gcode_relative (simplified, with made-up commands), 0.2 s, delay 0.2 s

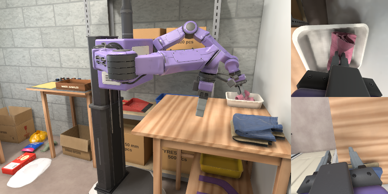R 484 -198 122, -14 -2 -99, -15 99 0, 58. L 641 366 56, 38 1 -93, 92 -13 37, 9. Base. Camera 607 -962 393, -41 87 -28, 91 43 -1

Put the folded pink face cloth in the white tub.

T2 G91 G1 X-2.4 Y0.4 Z-0.9 A-0.2 B-0.6 C0.3 S5.1
